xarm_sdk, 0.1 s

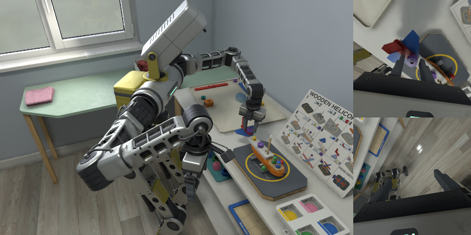R 331 -399 340, 0 0 -100, 0 -100 0, 110. L 426 178 127, 0 0 -100, 95 -32 0, 38. Base. Camera 476 -904 917, -30 77 -57, 94 34 -4
right.set_servo_cartesian([330.7, -399.3, 339.8, -180.0, 0.0, 0.0])
right.set_gripper_position(850)
left.set_servo_cartesian([425.9, 177.7, 127.0, -179.9, 0.1, 71.6])
left.set_gripper_position(294)
base.move(0.0, 0.0, 0.0)

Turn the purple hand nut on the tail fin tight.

right.set_servo_cartesian([330.6, -399.4, 339.9, -180.0, 0.0, 0.0])
left.set_servo_cartesian([426.0, 177.6, 127.1, -179.9, 0.1, 74.3])
base.move(-0.1, 0.1, 0.0)
